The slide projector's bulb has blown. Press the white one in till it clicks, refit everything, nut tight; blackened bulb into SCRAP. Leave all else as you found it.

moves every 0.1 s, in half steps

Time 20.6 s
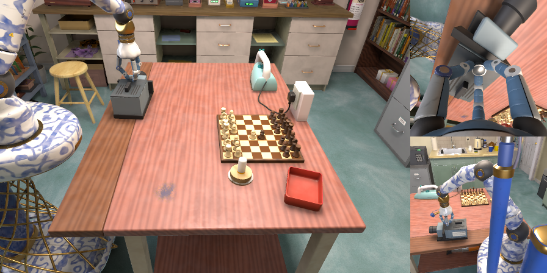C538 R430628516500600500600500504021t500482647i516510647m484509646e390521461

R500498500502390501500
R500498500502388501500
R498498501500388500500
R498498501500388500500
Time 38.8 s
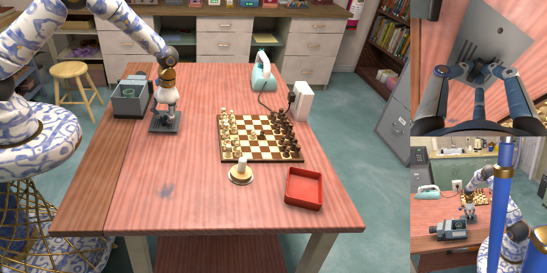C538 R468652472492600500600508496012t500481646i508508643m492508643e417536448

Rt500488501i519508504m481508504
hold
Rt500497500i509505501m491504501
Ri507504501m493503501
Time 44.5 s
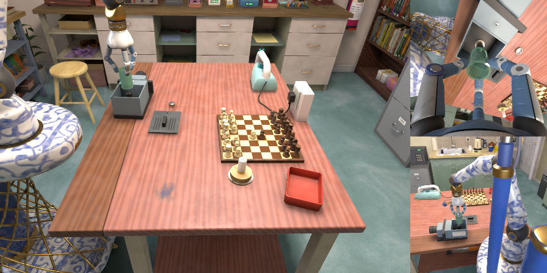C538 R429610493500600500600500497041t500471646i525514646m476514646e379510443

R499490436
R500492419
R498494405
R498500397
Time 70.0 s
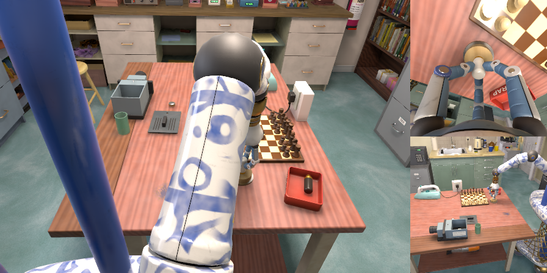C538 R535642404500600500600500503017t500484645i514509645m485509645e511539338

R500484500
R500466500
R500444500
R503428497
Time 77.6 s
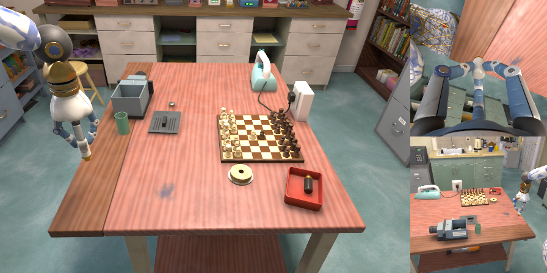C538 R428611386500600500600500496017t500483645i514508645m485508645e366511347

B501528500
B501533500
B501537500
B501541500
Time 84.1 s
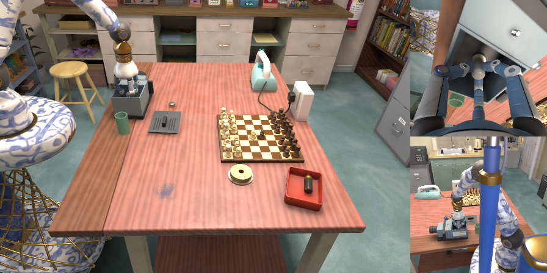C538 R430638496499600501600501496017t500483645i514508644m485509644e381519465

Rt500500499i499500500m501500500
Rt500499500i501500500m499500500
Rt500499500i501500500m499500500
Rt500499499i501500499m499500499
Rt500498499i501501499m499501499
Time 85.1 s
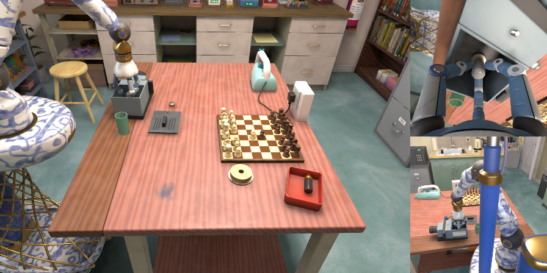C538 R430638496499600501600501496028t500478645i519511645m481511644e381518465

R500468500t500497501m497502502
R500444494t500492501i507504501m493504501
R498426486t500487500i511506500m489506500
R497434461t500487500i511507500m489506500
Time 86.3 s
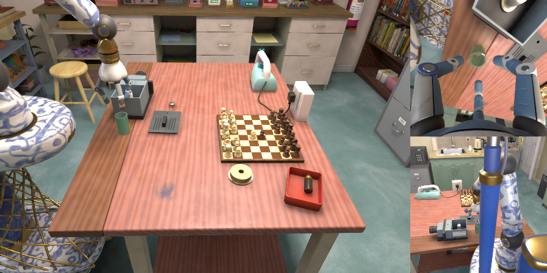C538 R428627462500600501600500497061t500461646i534519646m467519646e371509445

R500534494
R499522498
R500508500
hold
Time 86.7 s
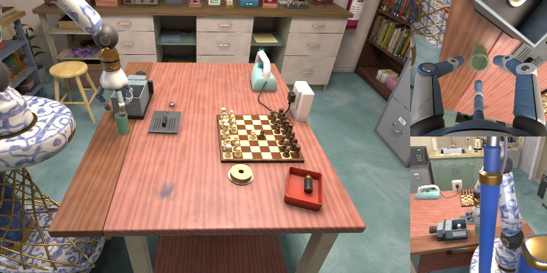C538 R428632461500600500600500497061t500461646i534519646m467519646e374510447

hold
hold
R502514499
R504526499
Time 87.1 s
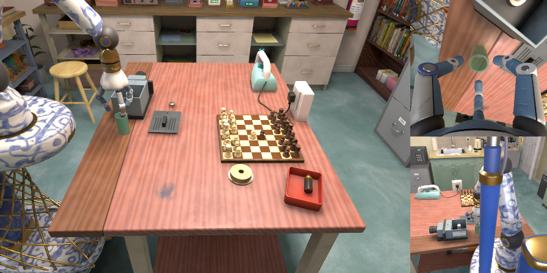C538 R429634461500600500600500497061t500461646i534519646m467519646e375511448

R502532499
R500528500t500502500i498499500m502499500
R500524500t500508500i493496500m507496500
R500518500t500511500i490495500m509495500
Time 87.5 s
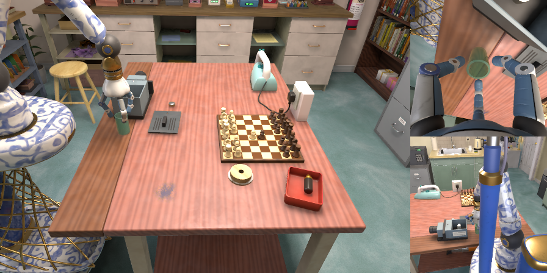C538 R429640461499600500600501497053t500465646i530517647m470517646e380513450

Rt500502499i496498499m504498499
Rt500500501i499500500m501500500
Rt500503500i498498500m503499500
Rt500504500i496497500m504498500
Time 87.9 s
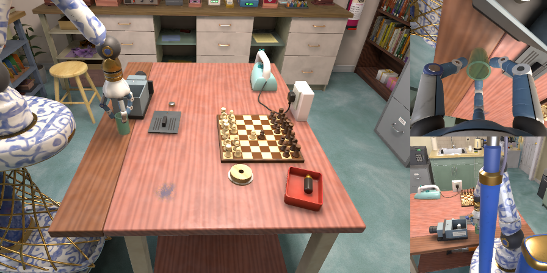C538 R429640461500600500600500497045t500469647i526515646m474515646e380513450

Rt500501500i499499500m500499500
Rt500501500i499500500m500499500
Rt500505499i495497499m504497499
Rt500508498i491495497m510495497
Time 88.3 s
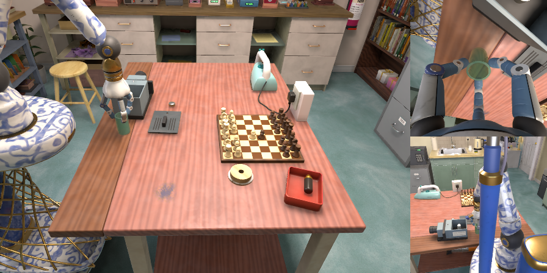C538 R429640461500600500600500497042t500471646i525514647m475514646e380513450

Rt500509497i489493496m511494496
hold
hold
R500478500
R500454500
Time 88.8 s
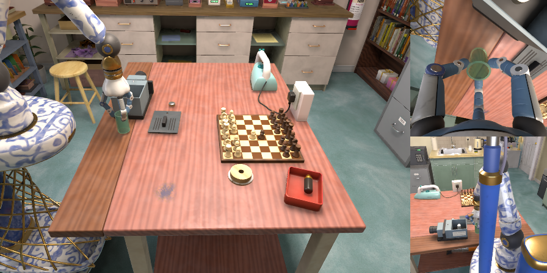C538 R429637461500600500600500497041t500472646i525514646m476514646e379513450

R500432500
R500414500
R501400502
R501396512
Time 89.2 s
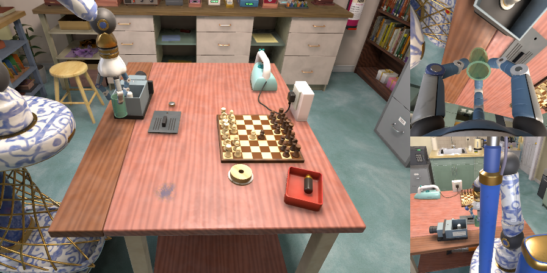C538 R429621461500600500600500497041t500472646i525514646m476514646e368508443

R502416543
R501444577
R502472597
R503492599
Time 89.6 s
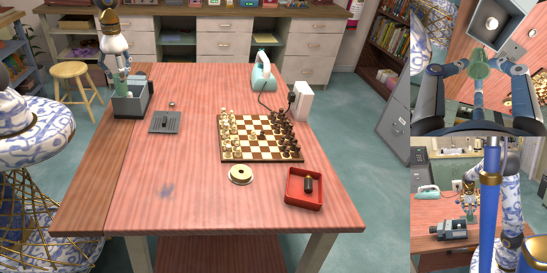C538 R429607478500600500600500497041t500472646i525514646m476514646e365507444

R503502591
R501504579e518512541
R500512560
R500522546
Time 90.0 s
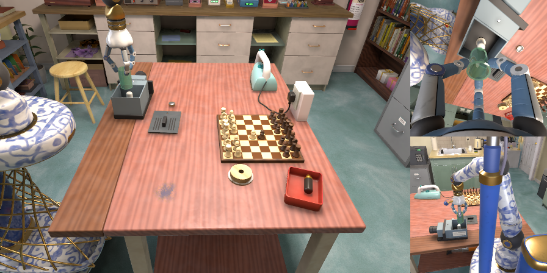C538 R430609492500600499600500497041t500472646i525514646m476514646e369510453

R501526525
R501524510
R501514502
hold
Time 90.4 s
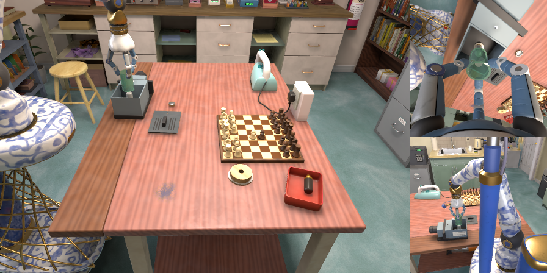C538 R430614496500600500600500497041t500472646i525514646m476514646e371511456

hold
hold
R500516500
R500532500
R500544500
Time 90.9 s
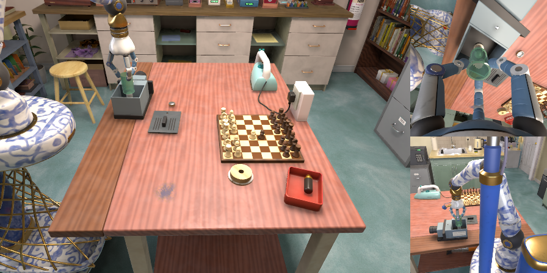C538 R430617496500600500600500497041t500472646i525514646m476514646e373512457

R500548500
R500546500
R500538500m510496497
R498528499
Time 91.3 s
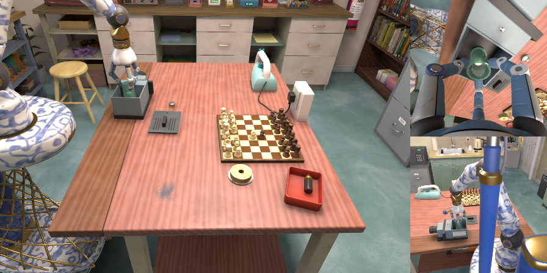C538 R430627496500600500600500497041t500472646i525514646m476514646e376515460

R499520498
R500510500
hold
hold
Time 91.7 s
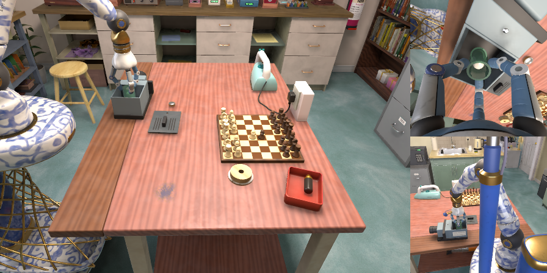C538 R430630496500600500600500497041t500472646i525514646m476515646e378515461

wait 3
R501500498
R501504498m510494496
R500510500
R500512500
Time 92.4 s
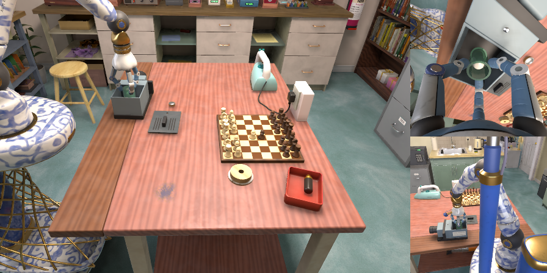C538 R430631496500600500600500497041t500472646i525514646m476515646e378516462

R500510500
R500510500
R500510500
R500510500
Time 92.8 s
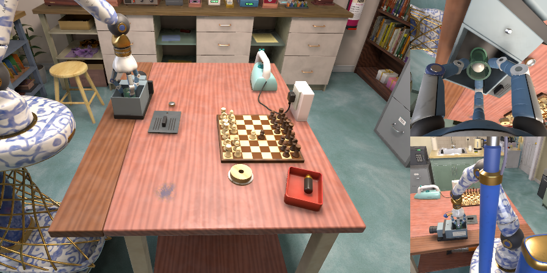C538 R430633496500600500600500497040t500472646i525514646m476515646e379517463

R500510500
R500510500
R499510498
R500498500
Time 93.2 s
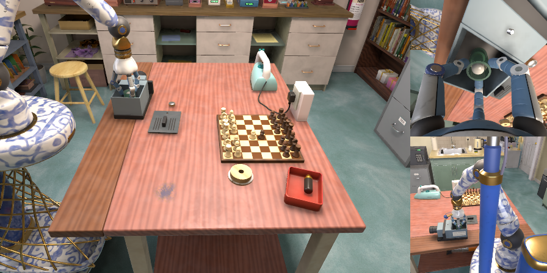C538 R430635496500600500600500497040t500472646i525514646m476514646e380517463

hold
R500500500
hold
hold
hold
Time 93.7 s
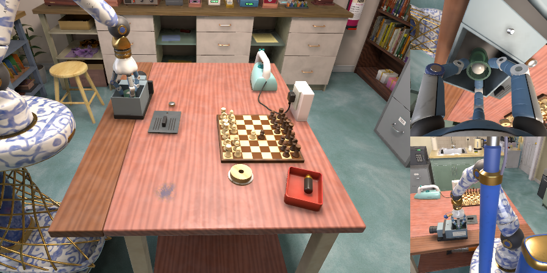C538 R430635496500600500600500497041t500471646i525514646m476514646e380517463

Rt500505499i492495497m506496498
Rt500501499i498499499m502499499
Rt500499500i501500500m499500500
Rt500499500i501501500m499501500
Rt500498500i502501500m499501500
Rt500498500i502501500m498501500
Rt500495500i505503500m496503500
Rm496502500
Ri503502500m496502500
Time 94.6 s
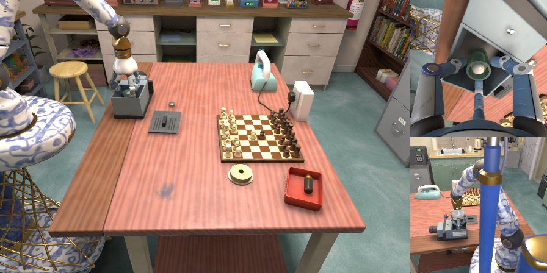C538 R430635496500600500600500497052t500465646i530517647m471517646e380517463

hold
R500496500
R498478501
R501458498t500503500i497499500m502499500
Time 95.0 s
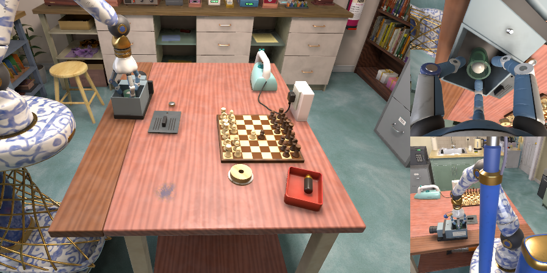C538 R430633496500600500600500497055t500464646i531518647m469518646e379516462

R512444490t500505500i496498500m503498500
R530442481i496498500
R555458468t500503500i497498500m503498500
R578480453500502500500t500502499i497498499m503498499
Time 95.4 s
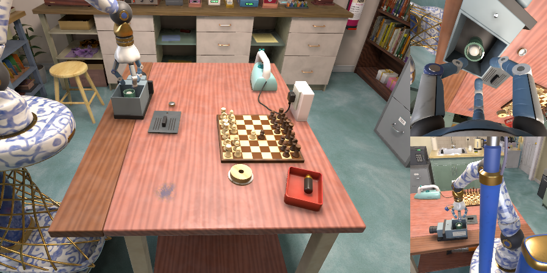C538 R436622492500600500600500497047t500469646i527516647m472516646e378514458

R589496446t500506498i492496497m507496498
R590500444t500501500i499499500m500500501
R588504442t500502500i497498499m503498500
R584512445t500497502i503502502m498501502
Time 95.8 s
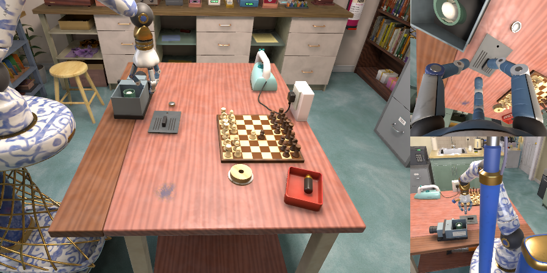C538 R455621480499600500600501496040t500472646i523513645m475514646e389519457

R569534456t500498501
R550556469
R530564481
R516564489499502498500i501500500
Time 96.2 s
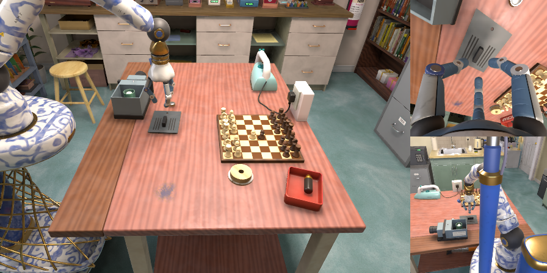C538 R467632473499600500600501497043t500470647i525515647m474515647e400527457

R505556496
R500546500
R500534500
R500524500
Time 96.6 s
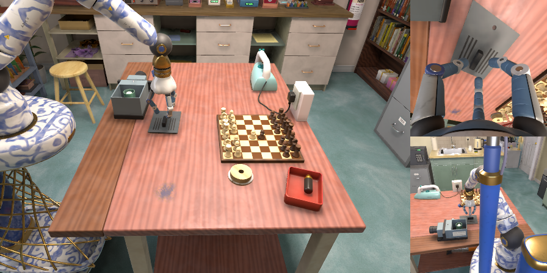C538 R468642472500600500600500496043t500470647i526515647m474515647e404531458

hold
hold
hold
R500500500
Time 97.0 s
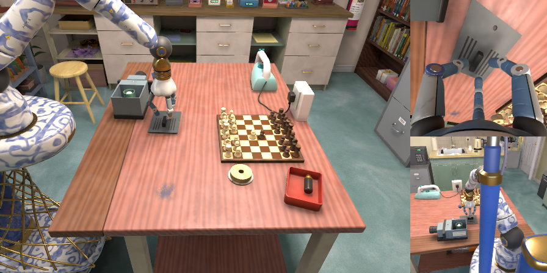C538 R468644472500600500600500496043t500470647i526515647m474515647e405532458

R500504500
R500514500500498500500
R499522502500496500500
R499526502
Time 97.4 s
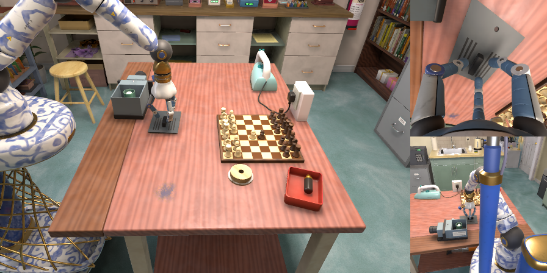C538 R468647472500600500600500497043t500470647i526515647m474515647e406533459

R501526502500498500500t500504500i497498500m504498500
R500522500t500509500i492495500m509495500
R500516500t500512500i489494500m511493500
Rt500512500i489494500m511494500
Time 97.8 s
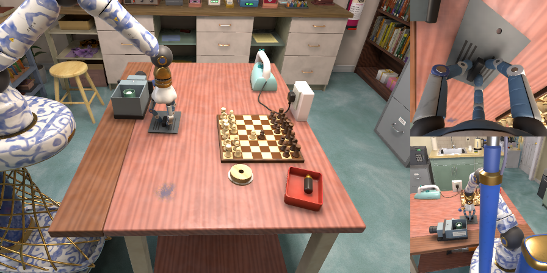C538 R468651473500600500600500498029t500478647i520511647m481511647e408536459

Rt500503499i496498498m505497498
Rt500506497i492495496m509495495
R499500498t500510494i488492492m513491491
Rt500512494i488492493
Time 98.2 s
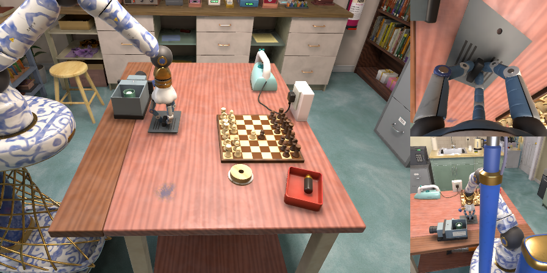C538 R468651472500600500600500498012t500482646i510508644m491508644e408536459

Rt500512494i492493495m508492495
Rt500512495i496493498m505492497
Ri497493498m504492497
Rt500511496i493493496m508493495
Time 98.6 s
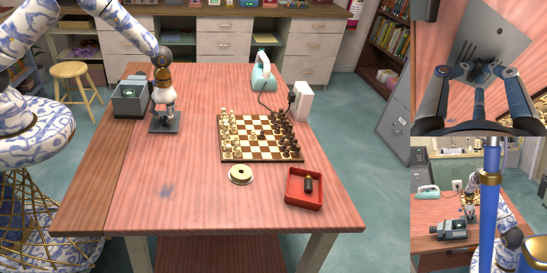C538 R468651472500600500600500498011t500483646i509508644m491508644e408536459

hold
R500488500
R500472500
R500450500
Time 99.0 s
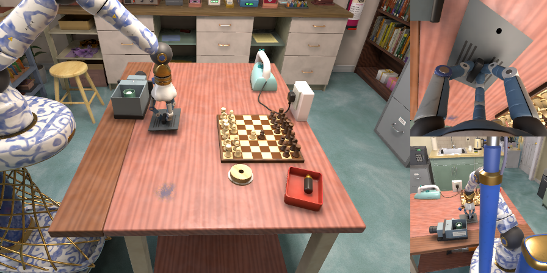C538 R468649472500600500600500498010t500482646i508507644m493508643e407534459

R500430500t500512494m505492496
R500410500
R501396502
R486400510
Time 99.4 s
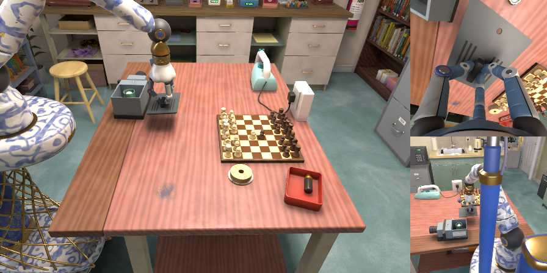C538 R468630473500600500600500498009t500483646i508508644m493508643e400527456

R463418525
R439446540
R418476554
R411496560
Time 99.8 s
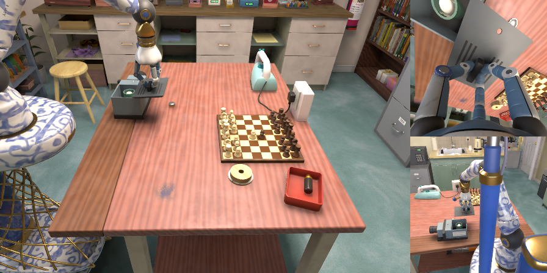C538 R453618482500600500600500498009t500483646i508508644m493508643e388518456

R413500560
R420500554
R430502547i495492495m504491496
R442508537
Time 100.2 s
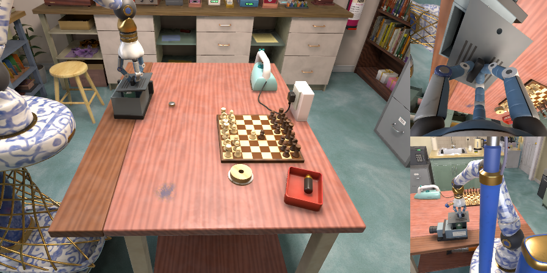C538 R437619493500600500600499498009t500482646i508507643m493507643e378514457

R454514529
R469520521t500511494i494494495m506493495
R483522513
R493516504
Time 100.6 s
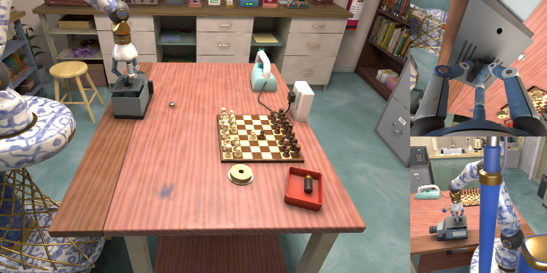C538 R431623497500600500600500498009t500482646i507507643m493507643e376514459

hold
hold
R502500499
hold
R500500500501502502500
